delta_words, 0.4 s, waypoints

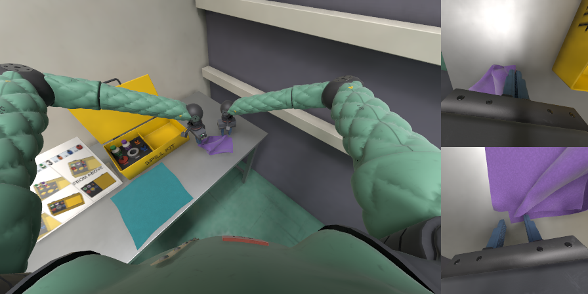R 38 737 680, -2 100 -1, -97 -2 -25, 38. L -125 656 544, 0 100 0, -65 0 76, 2. Base. Head -5 52. Camera 754, 0 79 61, 100 0 0

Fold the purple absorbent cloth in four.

R left 6 down 6 near 2 tipaway 0 close 20 L right 0 open 3 B500500500
